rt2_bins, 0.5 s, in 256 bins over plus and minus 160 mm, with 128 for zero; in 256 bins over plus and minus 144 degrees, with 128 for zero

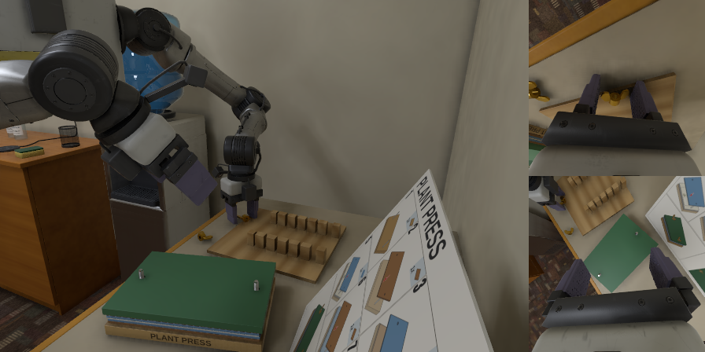R 560 45 245, -3 62 -78, 100 2 -2, 94. L 324 324 20, 0 0 -100, 13 99 0, 49. Base. Camera 959 -150 392, -72 62 -32, 65 76 0

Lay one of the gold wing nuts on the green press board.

0 128 128 128 128 128 128 0 128 128 134 128 128 128 169 128 128 128
